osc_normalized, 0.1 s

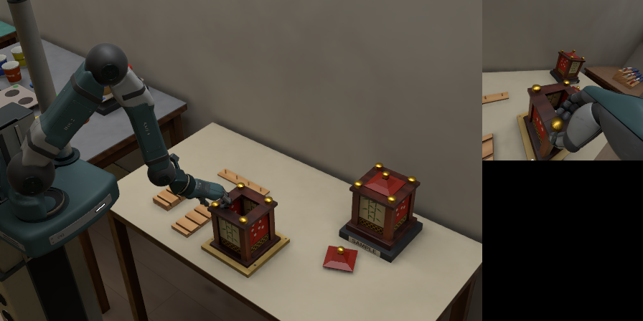R 285 408 188, -19 34 -92, 87 49 0, 34, tips 14 22 124, 24 71 125, 6 71 125. Base. Camera 1258 -616 1361, -52 62 -59, 80 60 -7

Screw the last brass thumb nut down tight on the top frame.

[0.002, 0.002, -0.002, -0.043, -0.038, 0.061, 0.30, 0.000, 0.000, 0.000, 0.000, 0.000, 0.000, 0.000, 0.000, 0.000, 0.000, 0.000, 0.000]
